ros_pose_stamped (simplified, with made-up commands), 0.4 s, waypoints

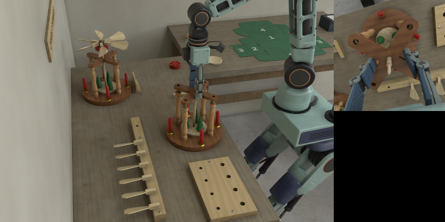R 421 -51 210, 0 0 -100, 5 100 0, 62. Base. Camera 823 1000 900, -22 -79 -58, -96 27 -1
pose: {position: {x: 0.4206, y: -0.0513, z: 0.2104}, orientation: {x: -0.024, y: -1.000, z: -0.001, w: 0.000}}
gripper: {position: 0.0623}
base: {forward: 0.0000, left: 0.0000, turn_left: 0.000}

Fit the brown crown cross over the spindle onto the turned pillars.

pose: {position: {x: 0.4205, y: -0.0512, z: 0.2007}, orientation: {x: -0.024, y: -1.000, z: 0.000, w: -0.001}}
gripper: {position: 0.0527}
base: {forward: 0.0001, left: -0.0001, turn_left: 0.000}
